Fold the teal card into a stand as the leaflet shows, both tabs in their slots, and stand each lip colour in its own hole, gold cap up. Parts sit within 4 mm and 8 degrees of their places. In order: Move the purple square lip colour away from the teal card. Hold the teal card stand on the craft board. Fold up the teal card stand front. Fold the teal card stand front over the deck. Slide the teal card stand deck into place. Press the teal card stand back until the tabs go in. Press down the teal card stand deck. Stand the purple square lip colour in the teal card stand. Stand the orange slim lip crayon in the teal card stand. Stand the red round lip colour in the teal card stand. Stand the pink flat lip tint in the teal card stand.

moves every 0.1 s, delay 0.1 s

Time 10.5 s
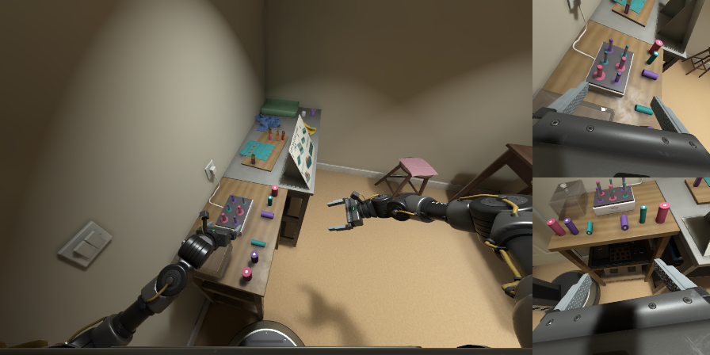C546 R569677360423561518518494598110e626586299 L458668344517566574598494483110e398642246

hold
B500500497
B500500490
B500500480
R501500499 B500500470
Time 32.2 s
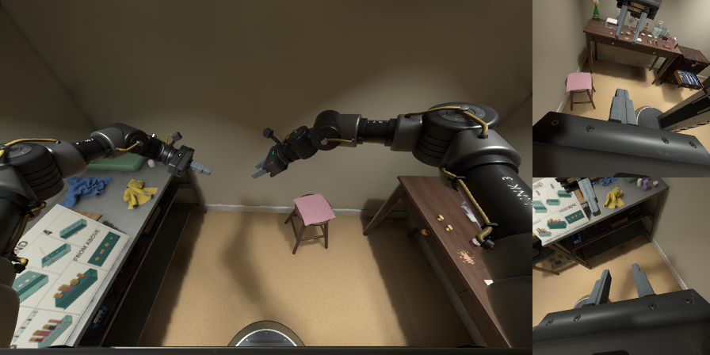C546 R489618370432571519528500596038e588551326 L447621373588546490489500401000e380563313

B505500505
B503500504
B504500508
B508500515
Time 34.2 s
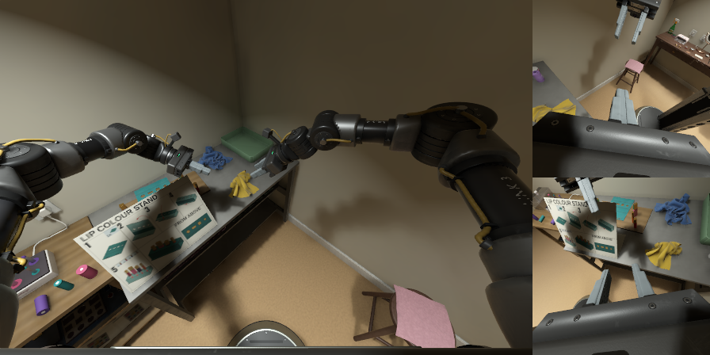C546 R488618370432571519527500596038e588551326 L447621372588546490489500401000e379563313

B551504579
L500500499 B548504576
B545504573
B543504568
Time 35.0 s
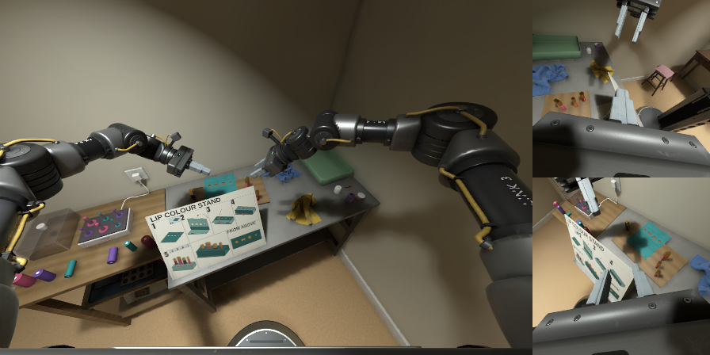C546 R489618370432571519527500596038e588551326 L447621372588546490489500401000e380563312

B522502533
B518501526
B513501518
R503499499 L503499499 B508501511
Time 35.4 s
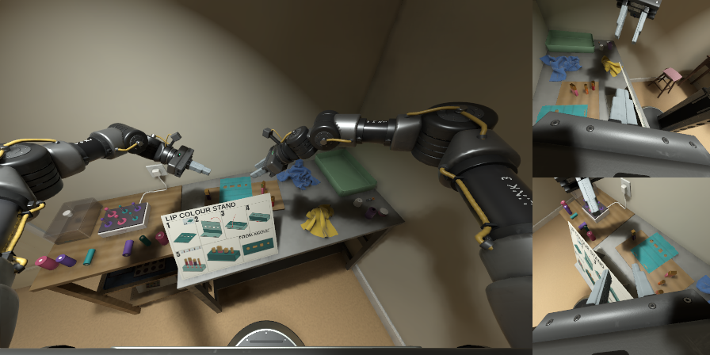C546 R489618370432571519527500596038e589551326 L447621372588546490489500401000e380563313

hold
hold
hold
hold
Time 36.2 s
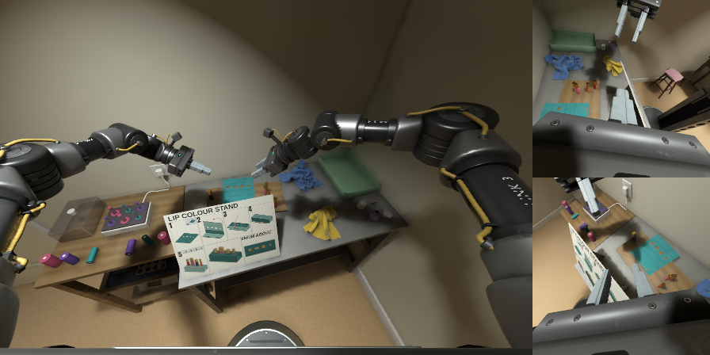C546 R489618370432571519528500596038e589551326 L447621373588546490489500401000e380563313

hold
hold
B500500500
B504500504
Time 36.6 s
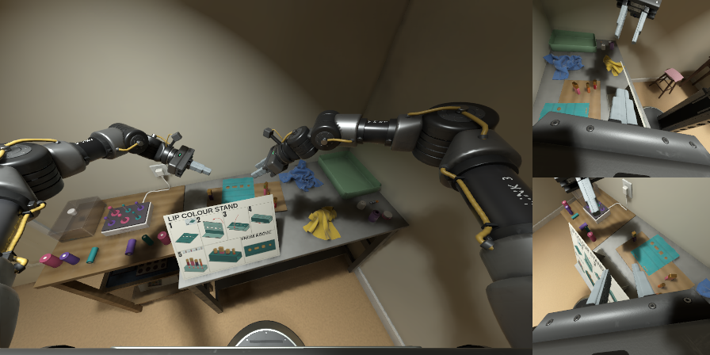C546 R489618371432571519528500596038e589551327 L447621373588546490489500401000e380563313

B513500515
B526501527
R496500504 L496500503 B538501536
B548501543
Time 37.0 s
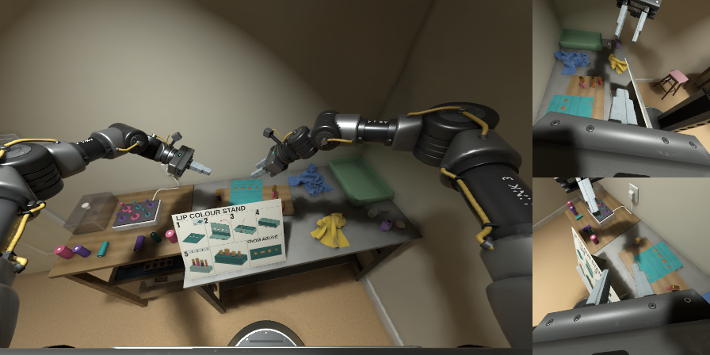C546 R489617371432571520528500596038e588551328 L447620373588546490489500401000e379563315

B554501551
L500501502 B557502557
B555502557
R498498496 B551501554
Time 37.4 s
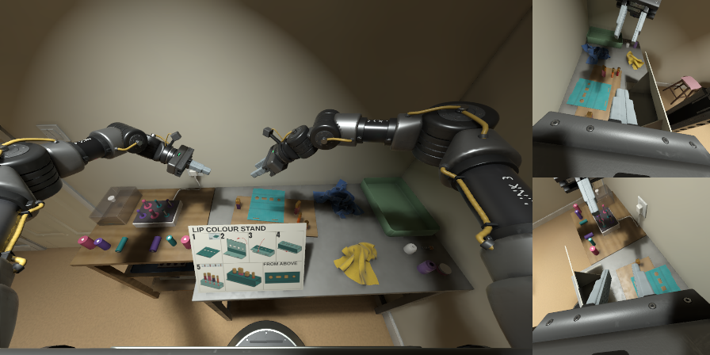C546 R489617370432571519527500596038e588551325 L447620372588546490489500401000e379563312

B543501546
R500498497 B532500537
L502498497 B520500523
R504497496 B508499509
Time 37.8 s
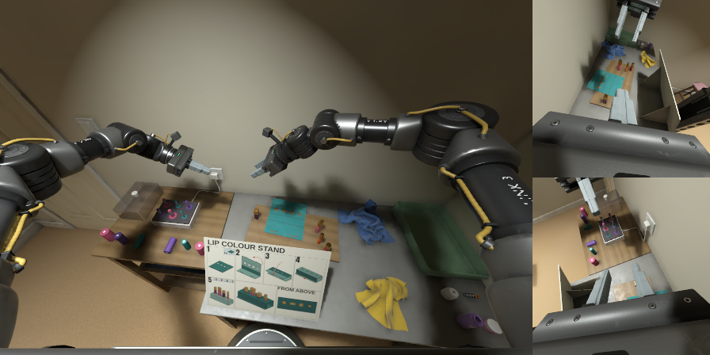C546 R489618370432571519527500596038e590551325 L447621372588546490489499401000e381563311

R506499495 L505499495
hold
hold
L498501502
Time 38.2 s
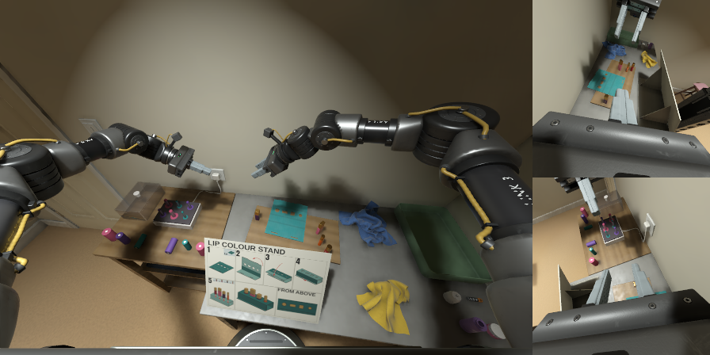C546 R489617371432571520528500596038e588551327 L447620373588546490489500401000e379564314

R497502503
hold
hold
hold
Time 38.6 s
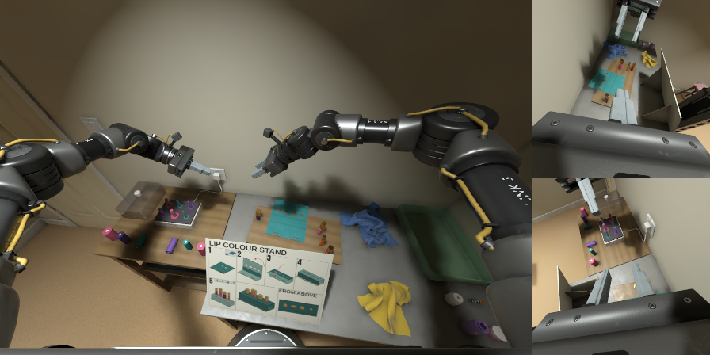C546 R489618370432571519528500596038e589551326 L447621372588546490489500401000e380563313

B500500500
R500503500e500503500 L500504500e500503500
R499509501e500509500 L499510501e500509500
R499516501e500515500 L499515501e500515500
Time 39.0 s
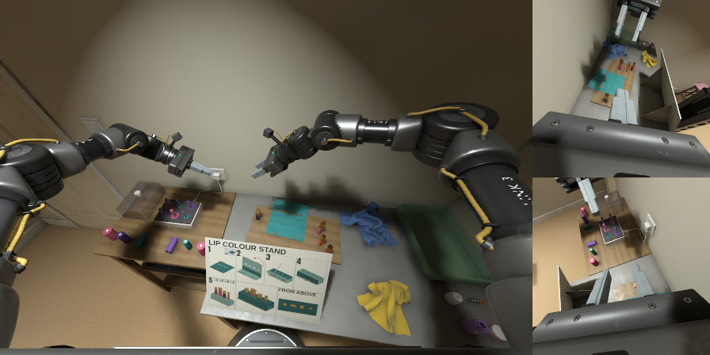C546 R489618371432571519528500596038e589551326 L447621373588546490489500401000e380564313

R500520500e500520500 L500519500e500520500
R501524499e500523500 L501524499e501523500
R501525499e500524500 L501526499e501523501
R500523500e499522500 L500523500e501521500
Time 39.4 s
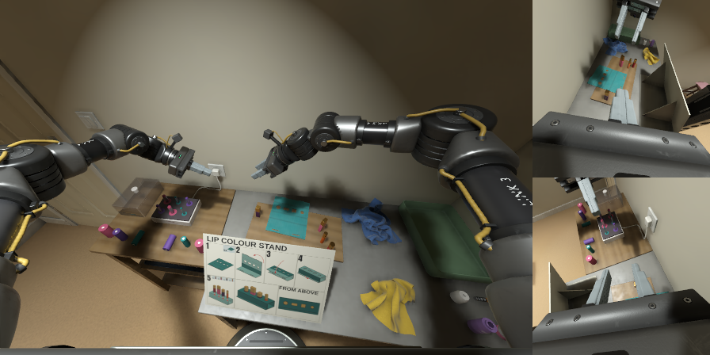C546 R489620370432571519528500596038e589553326 L447623372588546490489500401000e380565314

R499519500e500519500 L499518501e500519500
R500519500e500519500 L499519500e500520500
R500518500e500519500 L500519499e499520500
R501520500e500521500 L501520499e500520500
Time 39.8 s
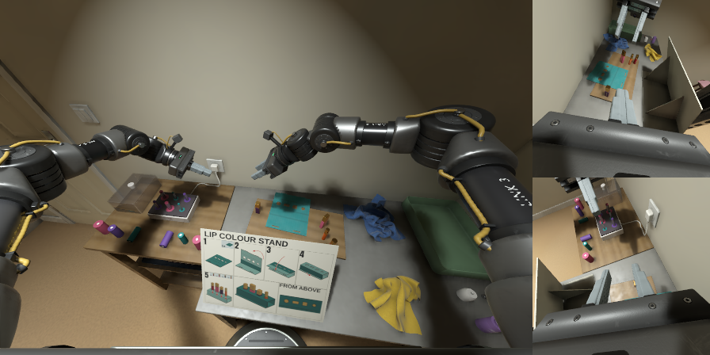C546 R489620371432571519528500596038e589552326 L447623373588546490489500401000e381565313

R500518500e500519500 L500517500e500518500
R500517500e500518500 L500517500e500518500
R500517499e500518500 L500518500e499518500
R500519499e500519500 L500519500e500519500
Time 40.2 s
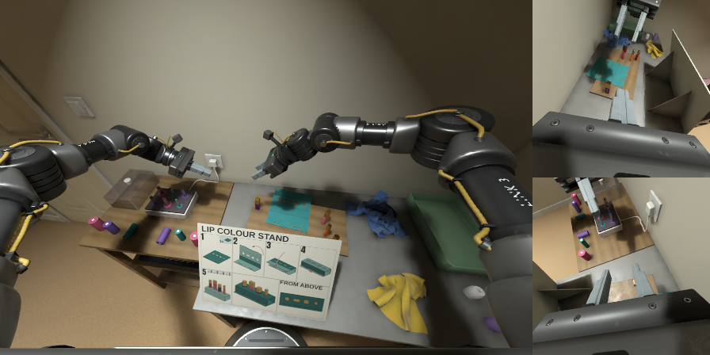C546 R489619370432571519528500596038e589553326 L447623373588546490489500401000e380564313

R500521500e500520500 L500520500e500521500
R500521500e500521500 L500522500e500522500
R500522500e500522500 L500522500e500522500
R500521500e500521500 L500520500e500521500
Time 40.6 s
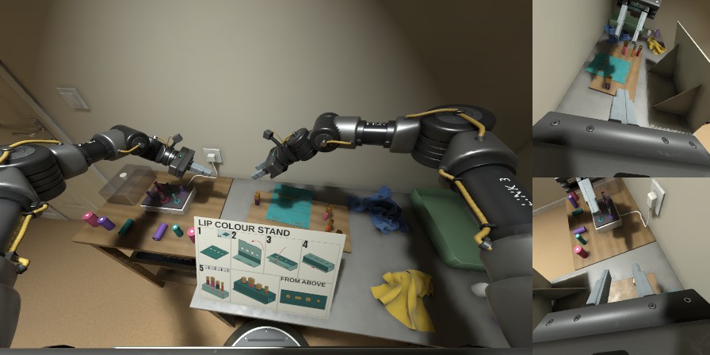C546 R489619371432571519528500596038e589552326 L447623373588546490489500401000e380564313

R500521500e500522500 L500521499e500521500
R500519500e500519500 L500519499e500519500
R501517500e500517500 L500517500e500517500
R500513499e501515500 L500513500e499516499
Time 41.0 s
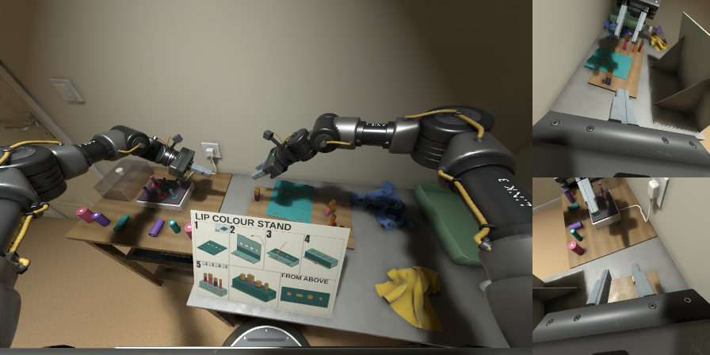C546 R489620371432571519528500596038e589553326 L447623373588546490489500401000e380565313

R500507499e501510500 L501508500e498511499
R500502500
hold
hold
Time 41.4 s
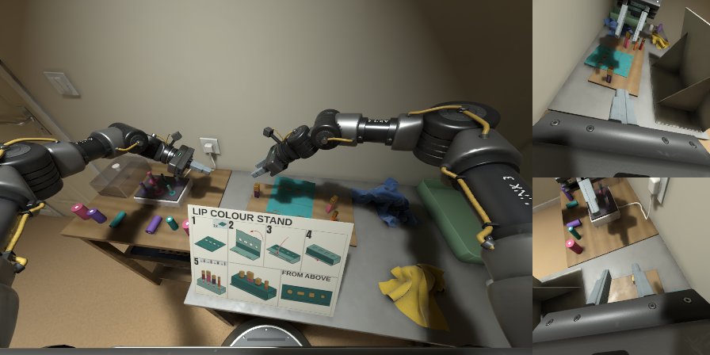C546 R489617371432571519528500596038e589551326 L447620373588546490489500401000e380563313

hold
hold
R501505501
R501511503500501500500
R502520506
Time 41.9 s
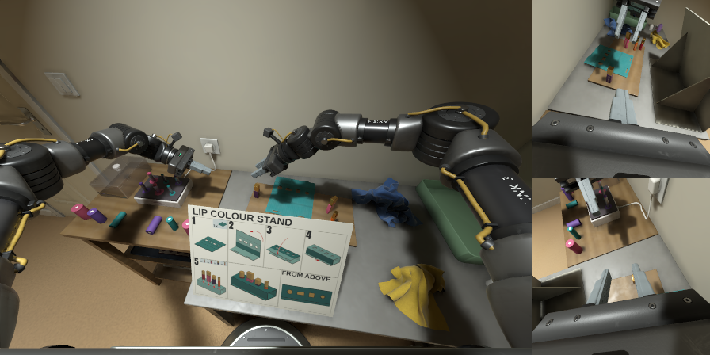C546 R490619371432571519528500596038e589552326 L447621373588546490489500401000e380563313

R503527509500502500500
R505532511500502501500 L500500500
R504530510501502501500
R503523507
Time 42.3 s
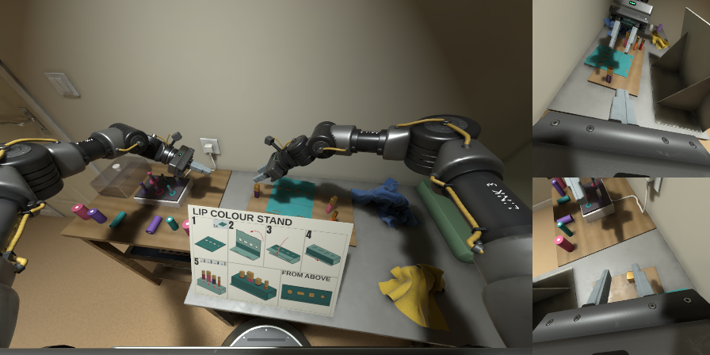C546 R491630375432570521530500595038e587561327 L447621373588546490489500401000e380563313

R502514504500501500500
R501507502
hold
hold
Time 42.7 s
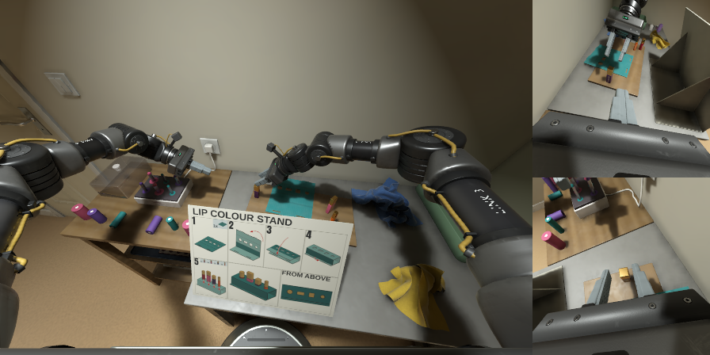C546 R491635377432570522531500595038e586564327 L447621373588546490489500401000e380563313

hold
R499503500
R498508501500500500497
R495516501
R493521502
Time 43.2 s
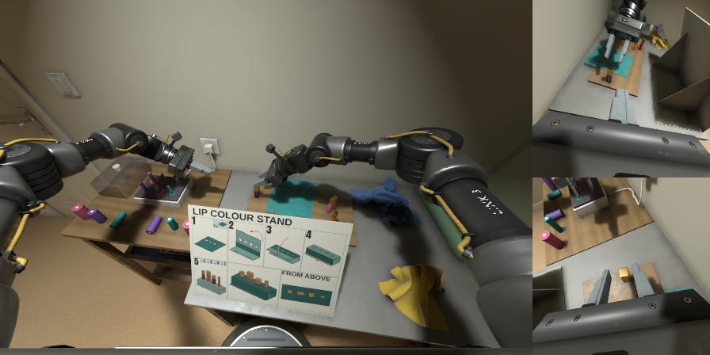C546 R491637377432570522531500595038e585565327 L447621373588546490489500401000e380563313

R493526502
R493524502
R495519501
R496511501
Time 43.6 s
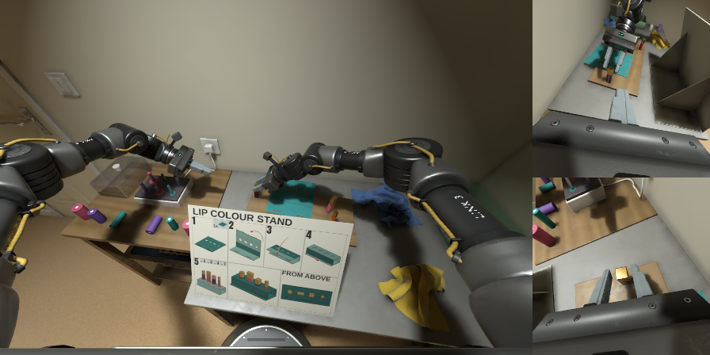C546 R488648378432570522531500595035e579573327 L447621373588546490489500401000e380563313

R499505501
R500501500
hold
R500500500500500500480
hold
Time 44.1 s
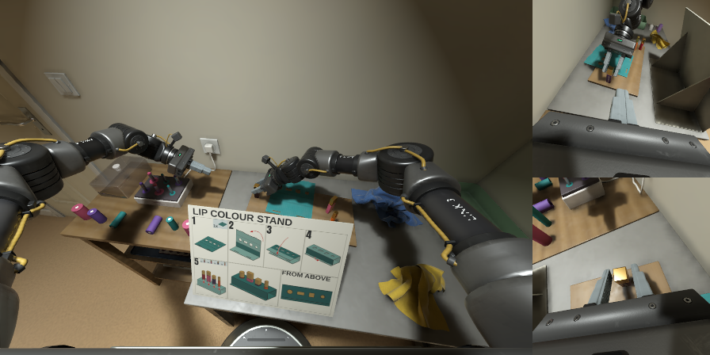C546 R487650378432570522531500595035e579574327 L447621373588546490489500401000e380563313

hold
hold
R500499499
R500494500
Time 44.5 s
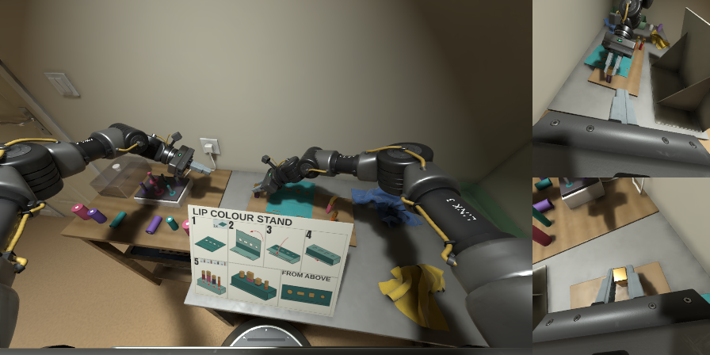C546 R487650378432570522531500595019e579574327 L447621373588546490489500401000e380563313

R501487500
R505476499
R511469498
R527475496
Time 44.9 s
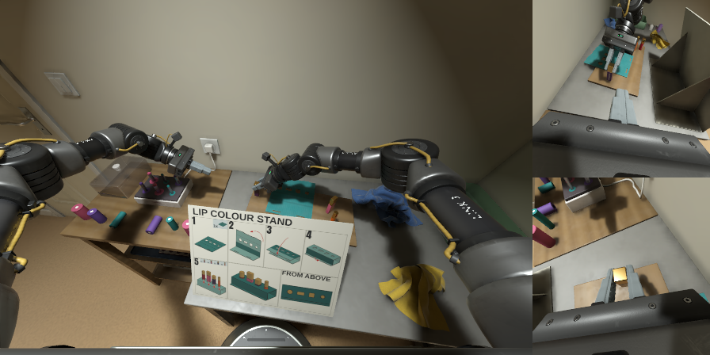C546 R489643378432570522531500595019e583568327 L447621373588546490489500401000e380563313

R544487494500500500500
R553495493
R554499492e544493485
R554500492e542493483
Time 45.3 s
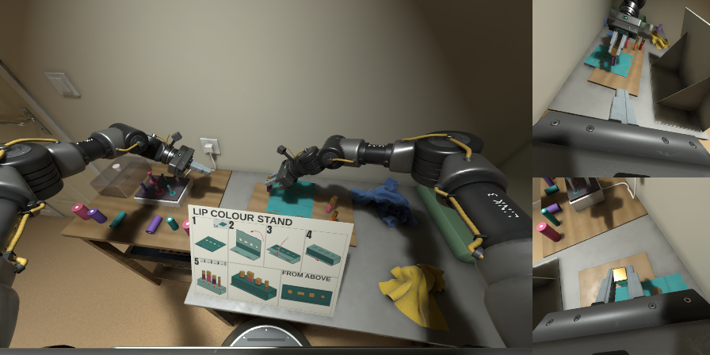C546 R503638376433570523532500595019e596565324 L447621373588546490489500401000e380563313

R553500493e539493482
R553500492
R554500492
R554500493
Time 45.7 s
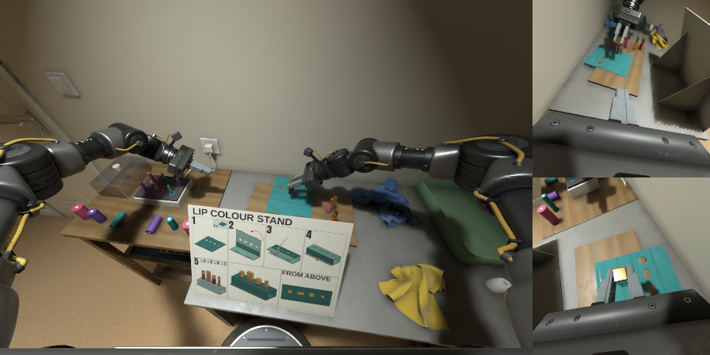C546 R529637372432570522531500595019e618561313 L447621373588546490489500401000e380563313

R554500493
R554500493
R552500492
R553500492
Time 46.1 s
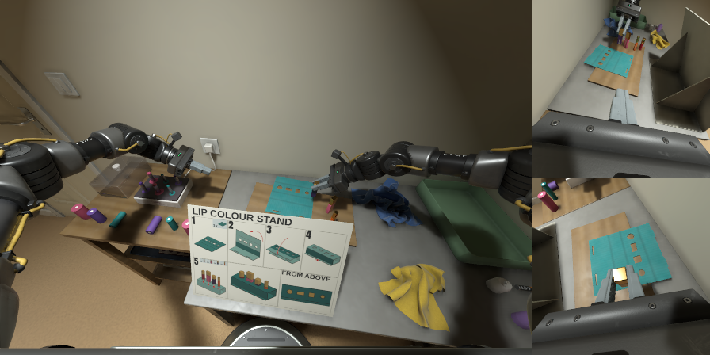C546 R552637369432570522531500595019e630560302 L447620373588546490489500401000e380563313

R553501492
R552503493e518495481
R547506494
R535516496
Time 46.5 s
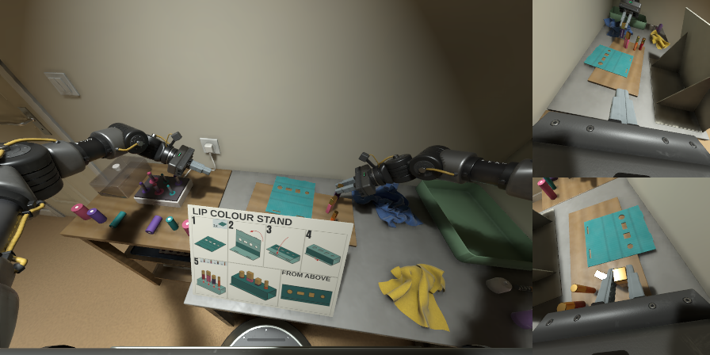C546 R574638366432570522531500595019e638558294 L447621373588546490489500401000e380563313

R521525497
R508523499
R502516499
R500508499
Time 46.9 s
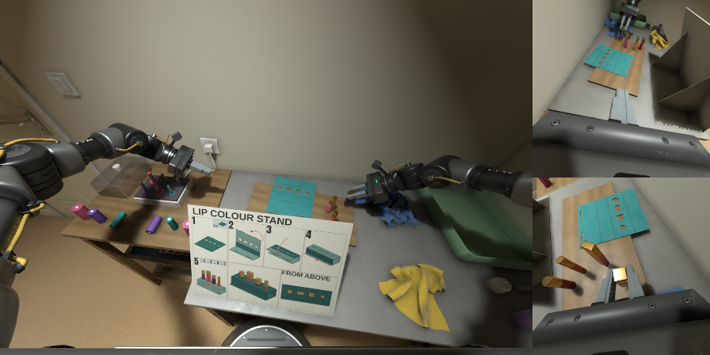C546 R582646364432570522531500595019e638562293 L447621373588546490489500401000e380563313

hold
hold
hold
R500501501
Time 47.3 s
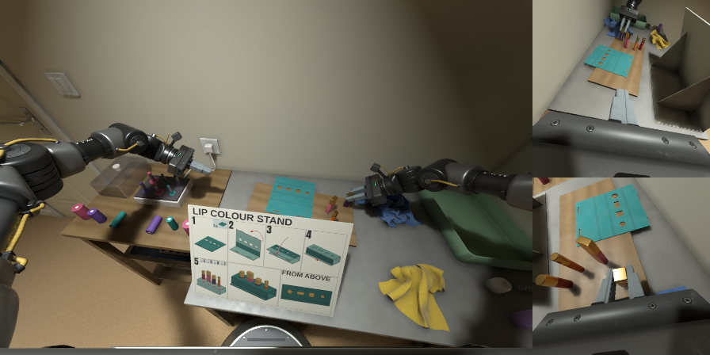C546 R582648364432570522531500595019e638563294 L447621373588546490489500401000e380563313

R500503500
R499504500
R500504500
hold
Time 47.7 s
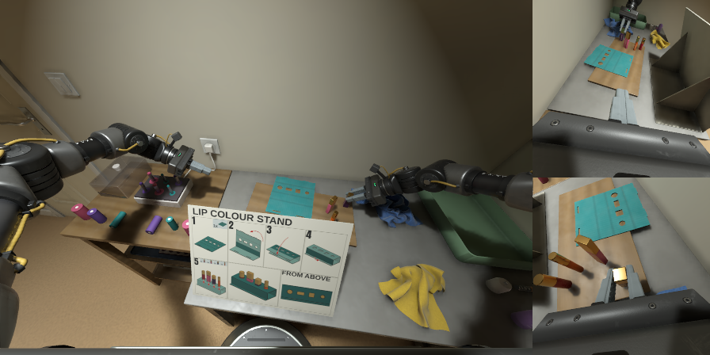C546 R582649364432570522531500595019e637564294 L447621373588546490489500401000e380563313

hold
hold
R500500499500500500513 L504502498
R500499499 L510504497
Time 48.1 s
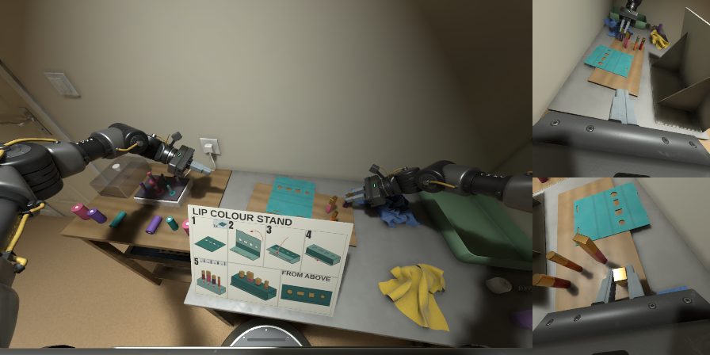C546 R582650364432570522531500595019e637564294 L448621372588546490489500401000e380563313

R501494500 L520508495
R502487500 L529511493
R505476498 L539516489
R505467498500500500523 L544518488
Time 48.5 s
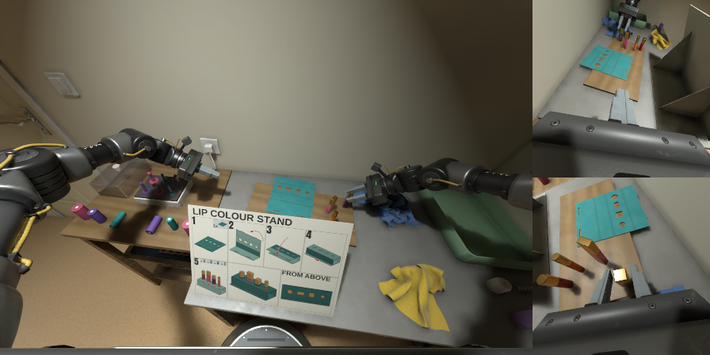C546 R583644364432570522531500595032e639561292 L460626369588546490489500401000e382568314

R494468505499499500500 L546518488
R479476513497499500538 L546518488
R464488521496499499500 L544520489500501500500
R457498526496499499532 L541521489
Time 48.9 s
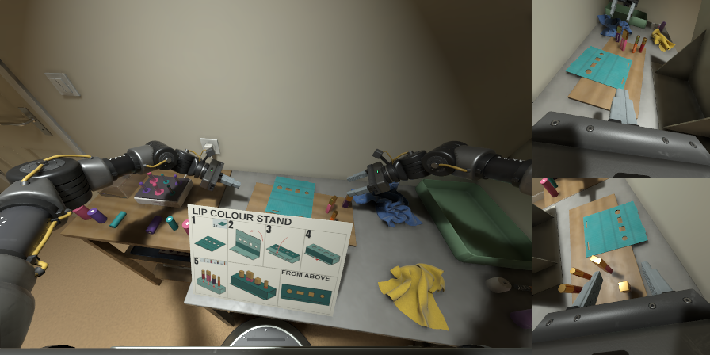C546 R576634369433571520531503595084e635556297 L479634365588546489488500401000e388576316

R453506526496498500500 L541521489500502500500
R456511524496498500510 L539521489500503500500
R459515522497499499500 L539522489500504500500
R461519521497499499500 L538522489500504500500
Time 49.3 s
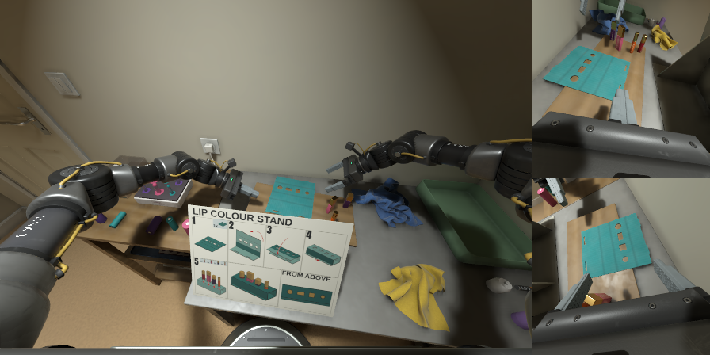C546 R557638379432572513528508596108e619560312 L496643360587546485484499401000e400583320

R465522520497499500500 L533520490500504500500
R465524519497499500500 L529518491501504500500
R467524517 L522514493501503500500
R471521516499500499500 L514509495
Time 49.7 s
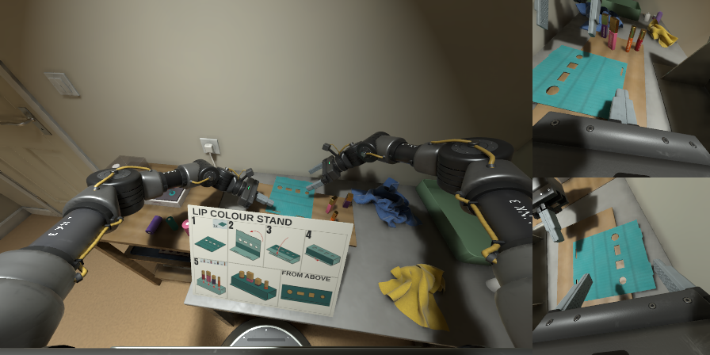C546 R542648387432573509526513596108e601568321 L508650356587546481478500402000e411588321

R479516512499500499500
R487509507499500500500 L501500499500500500500
R494504503
R499502501500500500500
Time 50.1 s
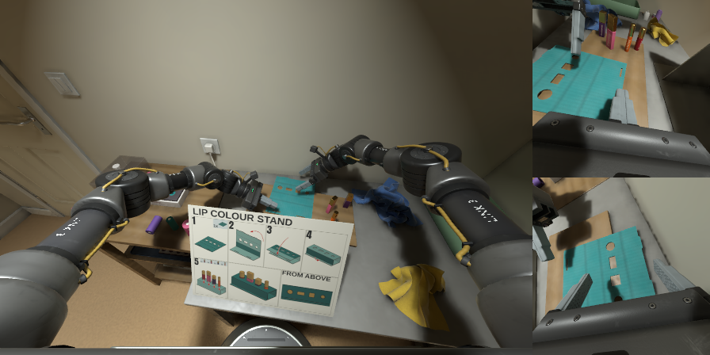C546 R536653391432573508526514595108e591573324 L510651355587546480478500402000e413589322

hold
L500500500
hold
R499504499
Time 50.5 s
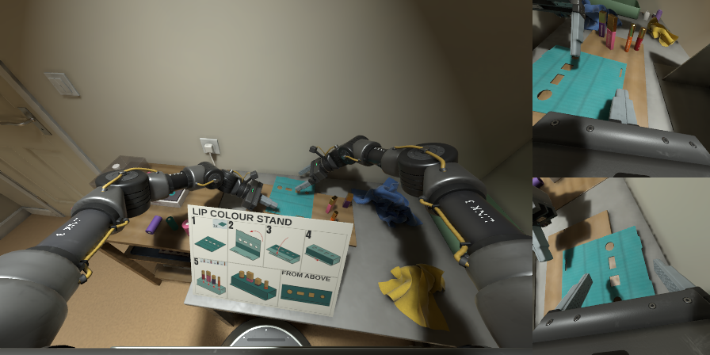C546 R536653391433573508526514595108e590573324 L510651355586546480478500402000e413589322

R499510498
R499515497
R499517496
R498514493
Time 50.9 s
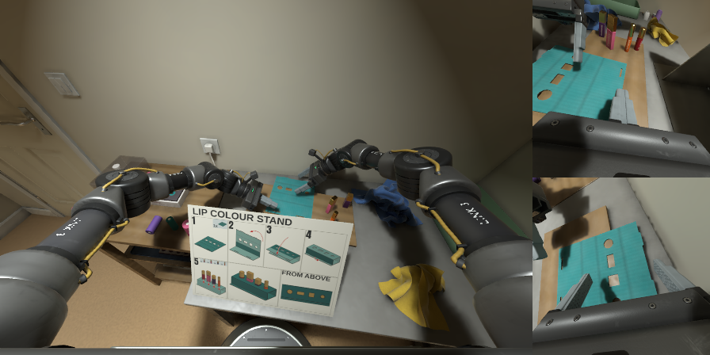C546 R535659390433573508526514596108e589577324 L510651355586546480478500402000e413589322

R497509489
R497503486
R496501483
R496499483
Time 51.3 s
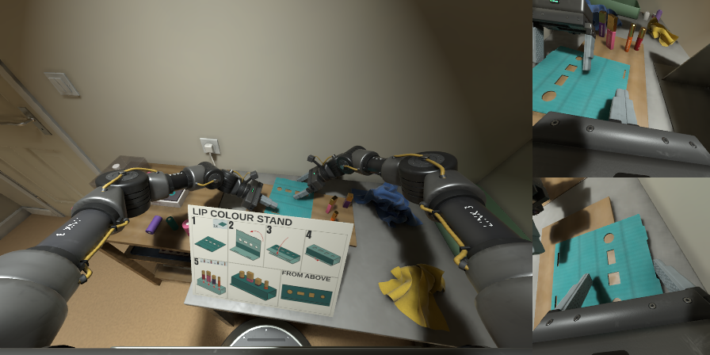C546 R534661385433574508526514595108e594577322 L510651355586546480478500402000e413589322

R495498484
R497493489
R497488497500500500491
R489485506499501500500
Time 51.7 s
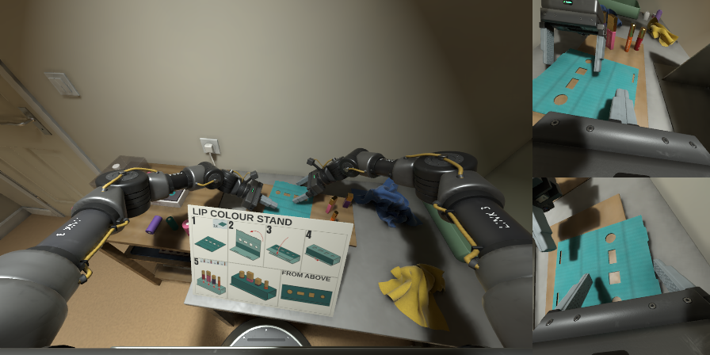C546 R532658380433573508526514595108e599574321 L510651355586546480478500402000e413589322

R479485513498502500482
R472487517498502500500
R471489517498502500495
R477492513
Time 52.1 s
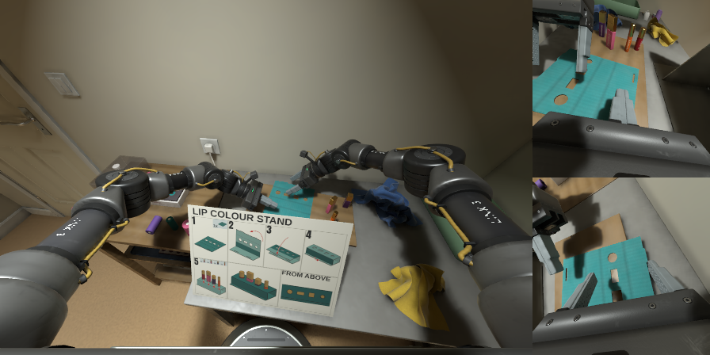C546 R522653387433574508529517594086e589573325 L510651355586546480478500402000e413589322

R486495508499501501500
R495498504
R499499501500501500500
hold
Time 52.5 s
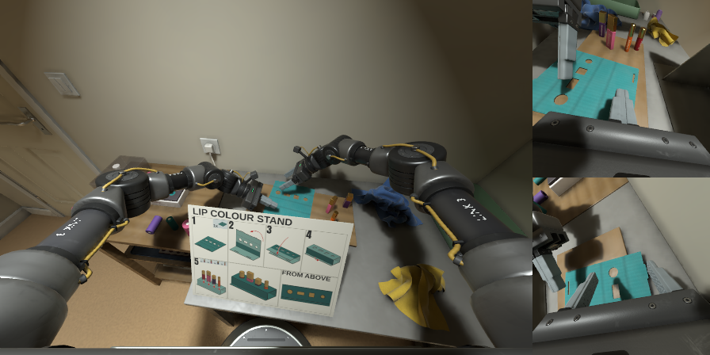C546 R519652389432573508530518594086e584573326 L510651355586546480478500402000e413589322

hold
L499504501
R500501500 L498509503500501500500
R498505502 L497516504
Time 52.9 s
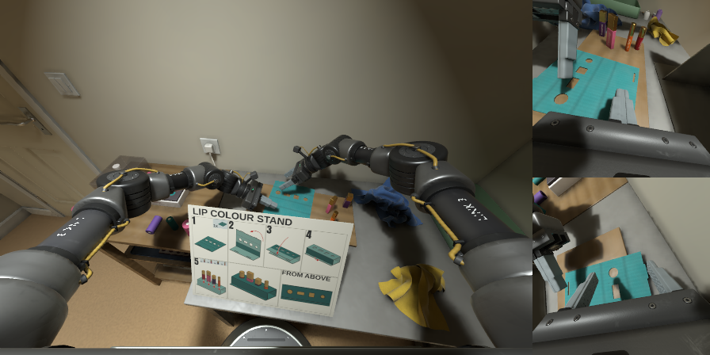C546 R519652389433573508530517594086e585572326 L509653356586546480478500403000e413589322

R497510503 L497519505
R496517503 L497517503
R497521502501501500500 L498512502
R498519499 L500508501
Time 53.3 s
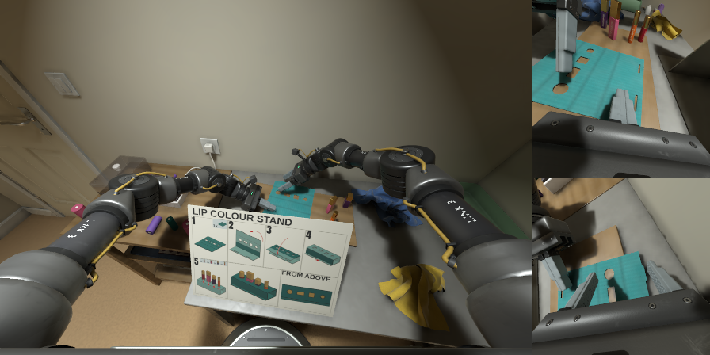C546 R517658390433573509531517594086e580578326 L508660357586546479477500403000e418592321

R499512497 L501506500
R499506496
R499501496
R499495497
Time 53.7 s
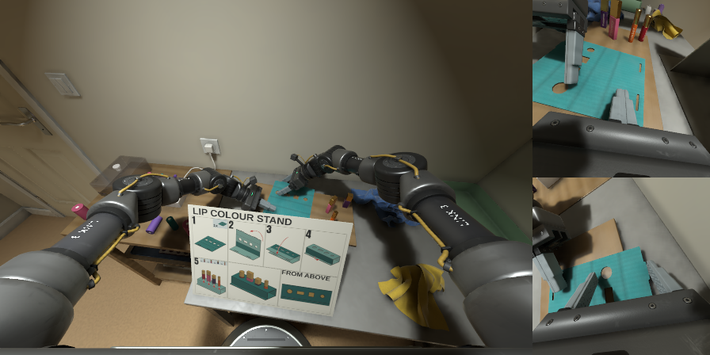C546 R517661389433573510531516594087e580580325 L509660358587545480477501403000e419593322

R499488497
R498477495
R497469493
R496465490
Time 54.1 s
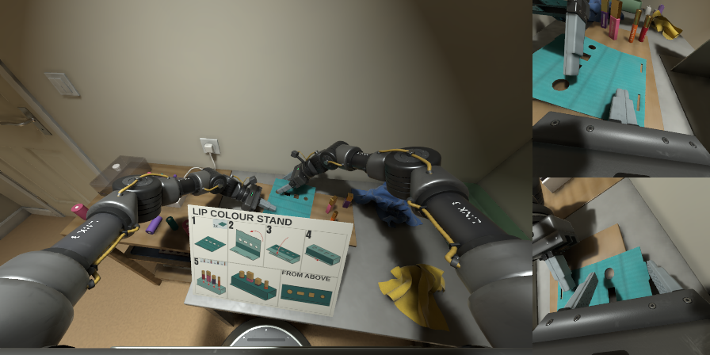C546 R516653388433573510532516593087e586573326 L508660358587545480477501403000e419593321

R495465487
R494467483499499501500
R493469480
R491473476
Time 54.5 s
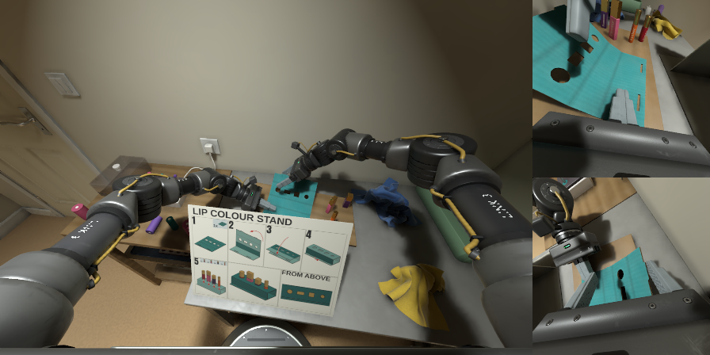C546 R514639381433573510532516593087e594564324 L508660358587545479477501403000e419593321

R491478474499499500480
R492490477
R494500484499499500460
R498507494499500501466
